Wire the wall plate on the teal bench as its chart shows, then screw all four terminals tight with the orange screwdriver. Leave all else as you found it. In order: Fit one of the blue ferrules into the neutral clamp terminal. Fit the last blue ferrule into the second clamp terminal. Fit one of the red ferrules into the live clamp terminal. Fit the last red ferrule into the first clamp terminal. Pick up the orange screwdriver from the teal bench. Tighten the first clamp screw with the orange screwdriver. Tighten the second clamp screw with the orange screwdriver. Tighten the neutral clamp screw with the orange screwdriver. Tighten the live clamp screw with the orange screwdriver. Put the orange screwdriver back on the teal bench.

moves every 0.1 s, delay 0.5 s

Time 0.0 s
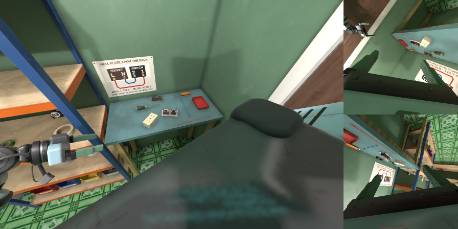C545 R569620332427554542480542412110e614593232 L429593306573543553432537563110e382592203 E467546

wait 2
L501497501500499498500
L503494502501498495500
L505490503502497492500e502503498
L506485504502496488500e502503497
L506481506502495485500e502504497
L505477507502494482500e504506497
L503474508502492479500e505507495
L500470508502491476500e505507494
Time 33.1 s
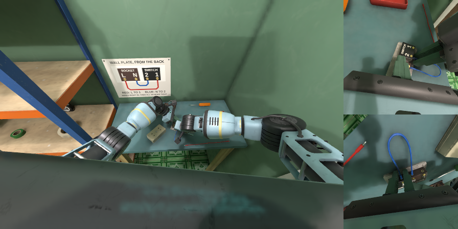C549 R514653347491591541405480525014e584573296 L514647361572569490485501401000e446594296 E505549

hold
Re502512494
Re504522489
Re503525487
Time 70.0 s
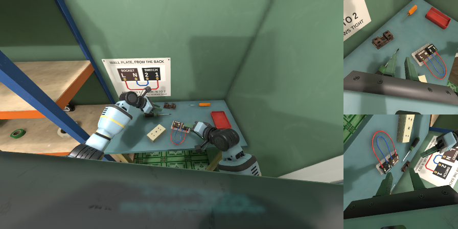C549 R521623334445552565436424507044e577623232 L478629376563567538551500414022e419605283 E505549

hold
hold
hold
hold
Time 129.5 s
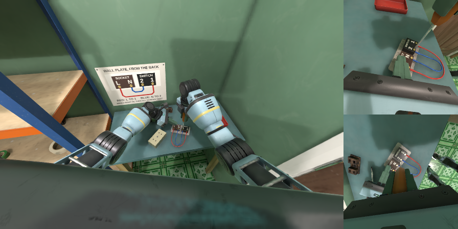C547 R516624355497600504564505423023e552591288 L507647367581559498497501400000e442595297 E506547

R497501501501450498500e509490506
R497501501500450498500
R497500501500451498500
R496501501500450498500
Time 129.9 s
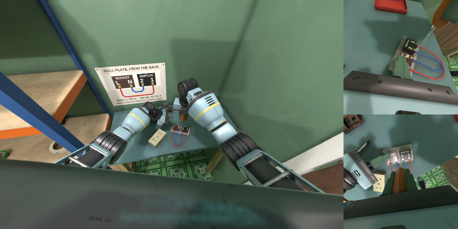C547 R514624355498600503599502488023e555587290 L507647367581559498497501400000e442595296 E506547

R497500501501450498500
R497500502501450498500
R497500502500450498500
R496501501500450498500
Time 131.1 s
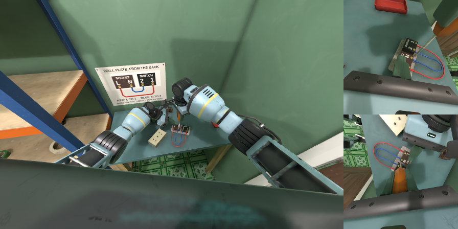C547 R510624356501600506446496584023e562577297 L507647367581559498497501400000e443595297 E506547

hold
R500501501
R502503502500503500500
R504505503500506500500
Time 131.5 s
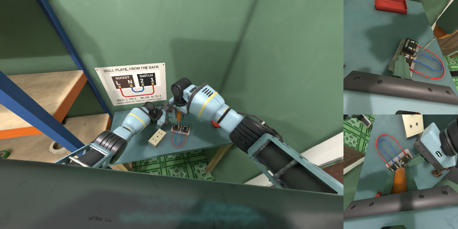C547 R509624356501600506420497560023e562575298 L507647367581559498497501400000e443595297 E506547

R502505503500505500500
hold
hold
R499501501
R499501502
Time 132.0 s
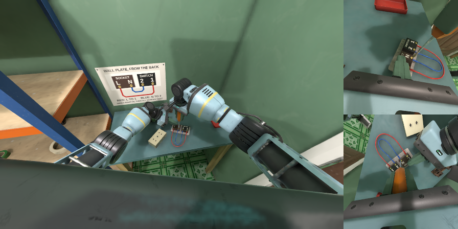C547 R510625357501600506422497563023e562575298 L507647367581559498497501400000e443595297 E506547

R498501502
R498501502
hold
R500502500
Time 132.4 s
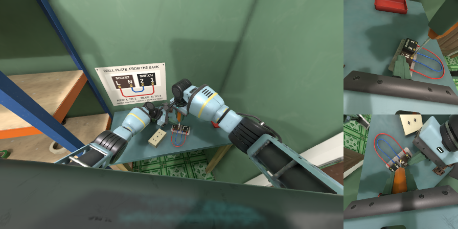C547 R510626357501600506424497565023e561575297 L507647367581559498497501400000e443595297 E506547

R502503499
hold
hold
hold
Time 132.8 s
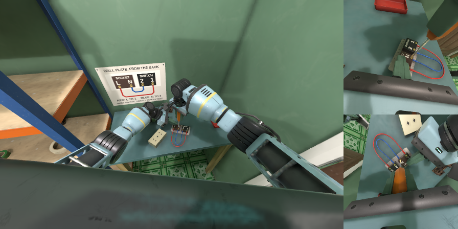C547 R509626358501600506424497565023e560575298 L507647367581559498497501400000e443595297 E506547

R500501501
R500500501
R500500501500500500500
hold
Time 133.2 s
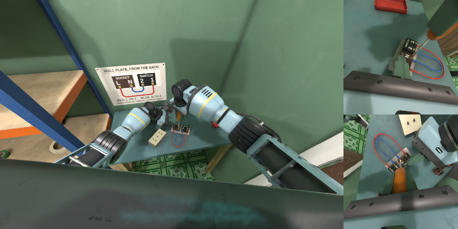C547 R509626358501600507424496565023e561575297 L507647367581559498497501400000e443595297 E506547

hold
R501501500
hold
R501501499
R502501499
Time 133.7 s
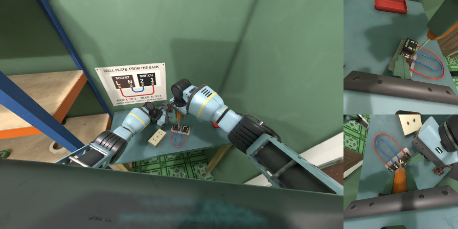C547 R509626358501600507424496565023e561575297 L507647367581559498497501400000e443595297 E506547

hold
R502501500
hold
R500502500
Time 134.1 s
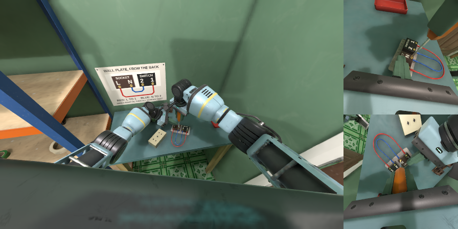C547 R509626358501600507424496565023e561575297 L507647367581559498497501400000e443595297 E506547

R499502501
hold
hold
hold
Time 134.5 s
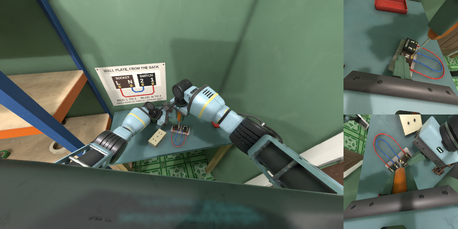C547 R510626357500600507424495565023e562576297 L507647367581559498497501400000e443595297 E506547

R500502501499518501500
R500502501499536502500
R500502500499545502500e496504499
R500502500500549502500
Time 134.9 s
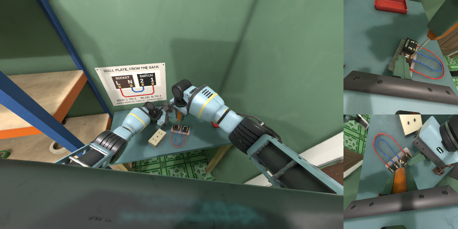C547 R510627358501600507424496565023e562575297 L507647367581559498497501400000e443595297 E506547

R500502500499552503500
R500502500499553503500
R500502500499552503500
R500503500500552502500
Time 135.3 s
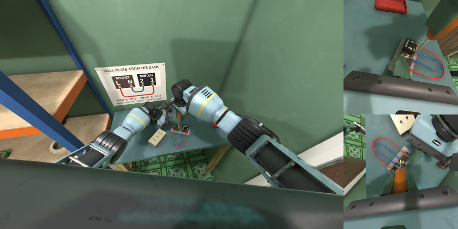C547 R510627358501600506443496582023e560576297 L507647367581559498497501400000e443595297 E506547

R499503500500552502500
R499503500499553503500
R500503500499552503500
R500503500500552503500
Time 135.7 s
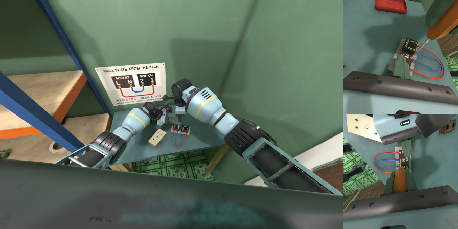C547 R510626357501600504515496599023e558578296 L507647367581559498497501400000e442595296 E506547

R499503501500553503500
R499503501499551503500
R500503501499541502500e496504497
R500503501500529502500
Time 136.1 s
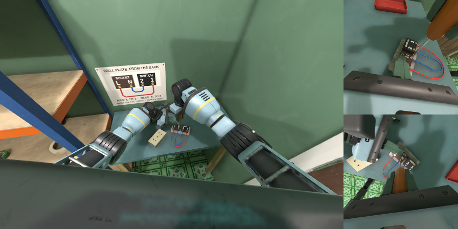C547 R510626357501600503580498559023e555581294 L507647367581559498497501400000e442595297 E506547

R500500501
R500497501500498500500
R500495501500476498500
R500495500501458498500
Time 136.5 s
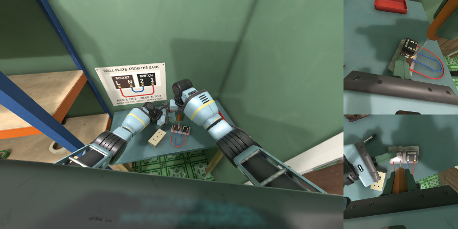C547 R509626357499600503599502487023e551584292 L507647367581559498497501400000e442595297 E506547

R500497500500450498500
R501499500500448498500
R500500500500448498500
R500501501501448498500
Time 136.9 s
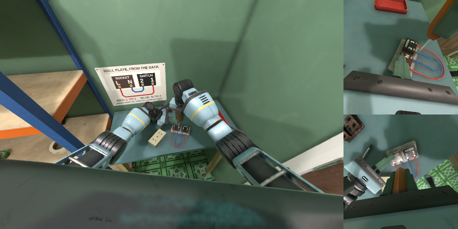C547 R509626357498600503594503466023e551585291 L507647367581559498497501400000e442595296 E506547

R500501501501448497500
R500500500500448497500
R500500500500448498500
R500500501500448498500
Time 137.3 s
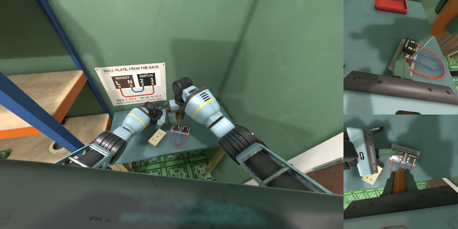C547 R509624357500600503594500534023e554582294 L507647367581559498497501400000e442595296 E506547

R500500501501448498500
R500501501501448498500e509491504
R500501501500448497500
R499500501500448497500
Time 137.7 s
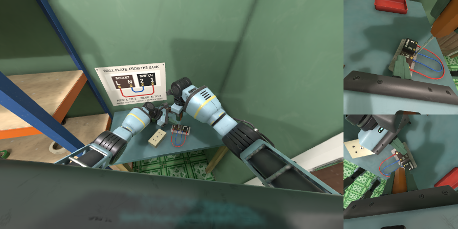C547 R509624356501600504543496590023e557579295 L507647367581559498497501400000e442595296 E506547

R499501500500448498500
R500500500501451498500
R500500500500470499500
R500500501500489500500
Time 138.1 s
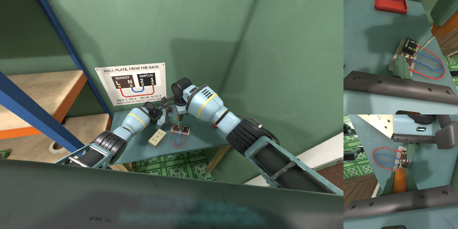C547 R510625357501600506466495594023e561576297 L507647367581559498497501400000e443595297 E506547

hold
R500501500
R500501500
hold
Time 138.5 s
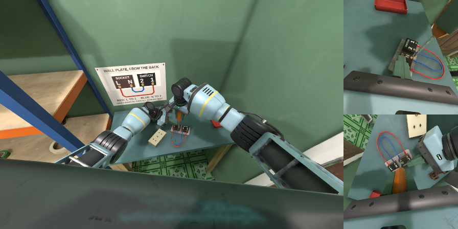C547 R509625357501600507410497544023e563573298 L507647367581559498497501400000e443595297 E506547

hold
R501501502500498499500 L499507499
R502503503500497499500 L500509499
R502504503499498500500
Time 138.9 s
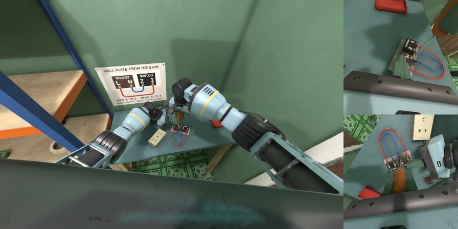C547 R509625357500600507407497535023e564573298 L507647367581559498497501400000e443595297 E506547

hold
R500502501
R499502501
hold
R499500501
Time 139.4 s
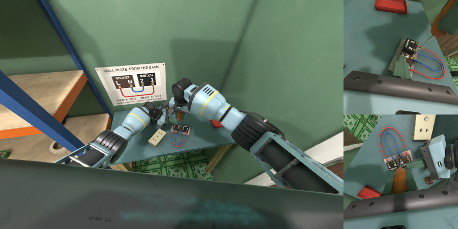C547 R510625357501600507406498533023e563573298 L508647368581559498497501400000e443594297 E506547

R498500501
R498501502
R498501502
hold
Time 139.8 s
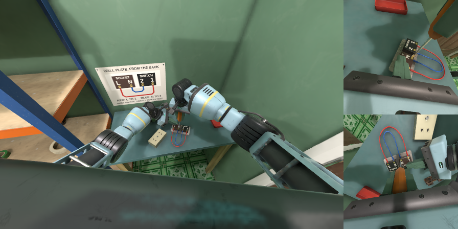C547 R510626358500600507406498533023e563573298 L508647368581559498497501400000e443594297 E506547

R500502501
R502502500
hold
hold
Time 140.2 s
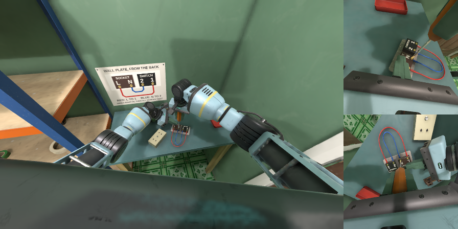C547 R509626358500600506406498533023e562573298 L508647368581559498497501400000e443594297 E506547

hold
R500501501
R499500501
hold
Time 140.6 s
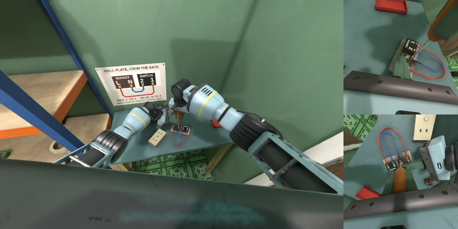C547 R509626358500600507406498533023e562573298 L508647368581559498497501400000e443594297 E506547

R500500501
hold
R501501501
R502501501
R502501500
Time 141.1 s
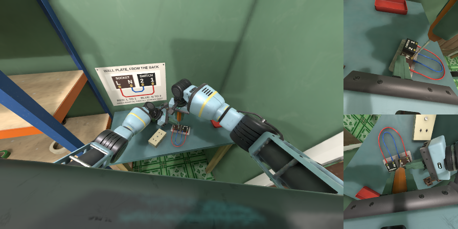C547 R509626358500600507406498533023e562573298 L508647368581559498497501400000e443594297 E506547

R502501500
hold
R502501500
hold
R501501501
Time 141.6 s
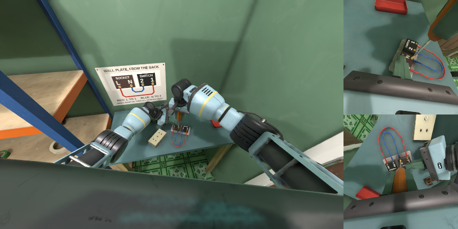C547 R509626358500600507406498533023e562573298 L508647368581559498497501400000e443594297 E506547

R500502501
R499502501
hold
hold
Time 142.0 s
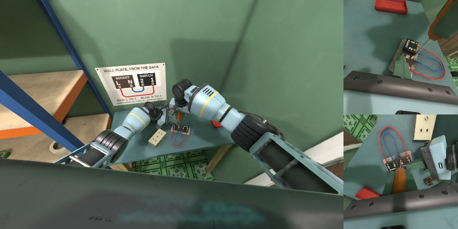C547 R510626358499600507406497533023e563574298 L508647368581559498497501400000e443594297 E506547

hold
R500502501500515500500
R500502501500531501500
R501502501500541502500
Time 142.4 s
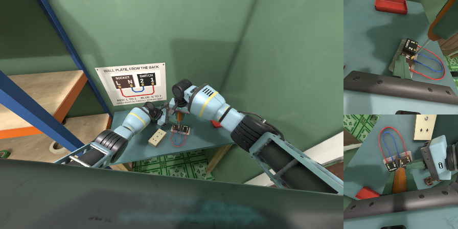C547 R509627358500600507406498533023e563573298 L508647368581559498497501400000e443594297 E506547

R501502501499545502500
R501502500499546502500
R500502500500547502500
R500502500499548502500
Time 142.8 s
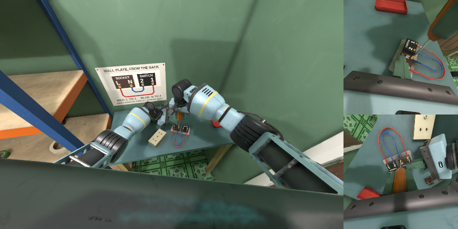C547 R509627358500600507409498541023e562574298 L508647368581559498497501400000e443594297 E506547

R500502500499548502500
R501502500499547502500
R500502500499547502500e497505498
R500502500499548502500
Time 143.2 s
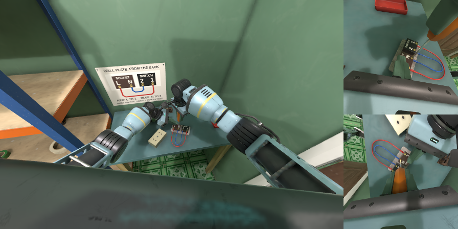C547 R509627358501600506451496587023e560576297 L508647368581559498497501400000e443594297 E506547

R500502500499546502500
R500502500499538502500
R500502500499527502500
R500502500500515501500
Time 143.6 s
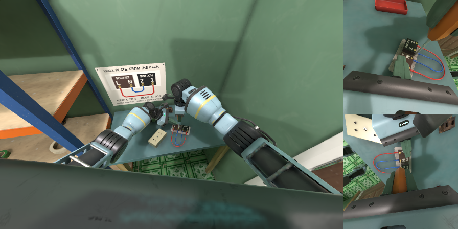C547 R510626358501600504519495598023e557578296 L508647368581559498497501400000e443594297 E506547

hold
R500500501499499500500
R499497502499493500500
R492495503500478499500
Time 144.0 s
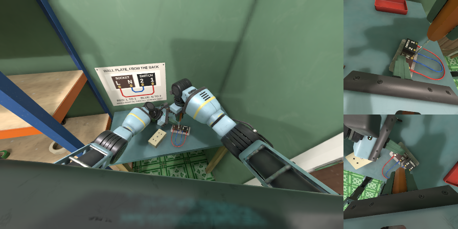C547 R510626357501600503574497567023e556580295 L508647367581559498497501400000e443594297 E506547

R485493505500464498500
R480496506500458498500
R482500506500459498500
R490501504501474499500
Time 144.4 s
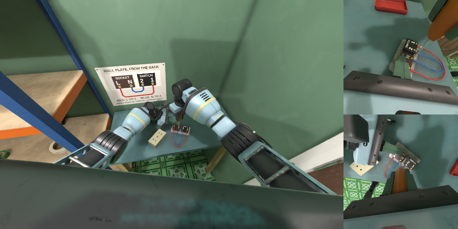C547 R510626357500600503581498559023e555581294 L508647367581559498497501400000e443595297 E506547

hold
R500501501500499501500
hold
hold
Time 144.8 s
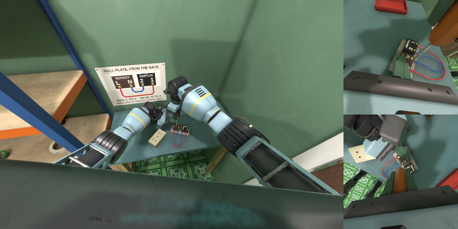C547 R504624358501600503546497589023e551575296 L508647367581559498497501400000e443594297 E506547

hold
hold
R502503499500501500500
R503506498500502500500
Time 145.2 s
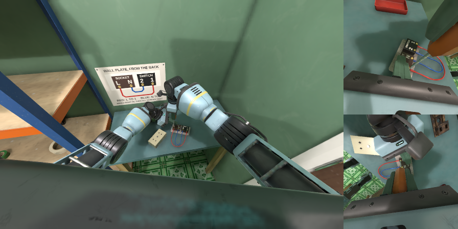C547 R501624359501600504525496597023e548574297 L508647367581559498497501400000e443595297 E506547

R503506499
R501503500499501500500
R500501501
R500501502
R500501503
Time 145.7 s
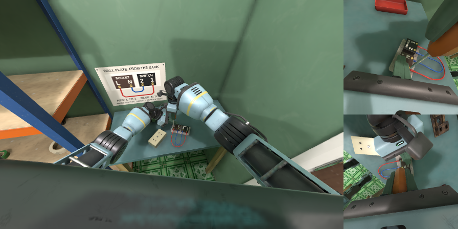C547 R502625359501600504525496597023e549574297 L508647367581559498497501400000e443594297 E506547

R501501503
R501501503
hold
R500502501501500500500
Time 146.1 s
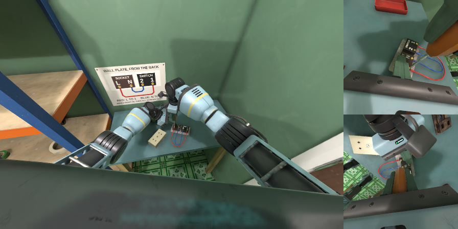C547 R502626359501600504527496596023e549575296 L508647367581559498497501400000e443595297 E506547

R499503500
R500502500
hold
hold
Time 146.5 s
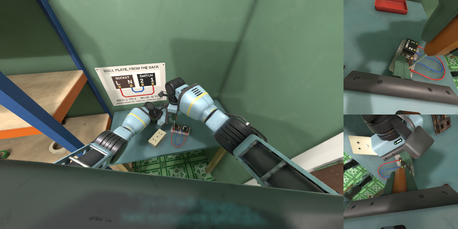C547 R503626359501600503527497596023e549574297 L508647367581559498497501400000e443594297 E506547

R500502500500517501500
R500503500500535502500
R500503500499545502500
R500503501499550502500
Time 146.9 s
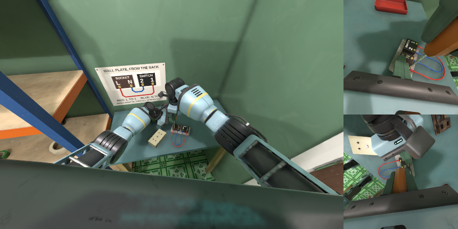C547 R502626359501600504527496596023e549575296 L508647367581559498497501400000e443594297 E506547

R500503500499552503500e497503497
R500503500499552503500
R500503500499552503500
R499503500499552502500
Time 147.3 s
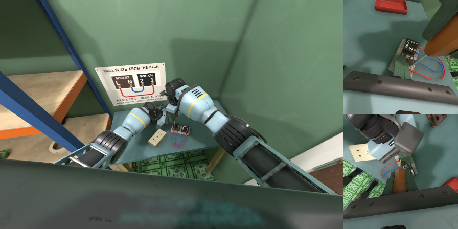C547 R502626359501600504550496587023e549576296 L508647367581559498497501400000e443594297 E506547

R499503501499552502500
R500503501499552502500
R500503501499552503500
R500503501499550503500
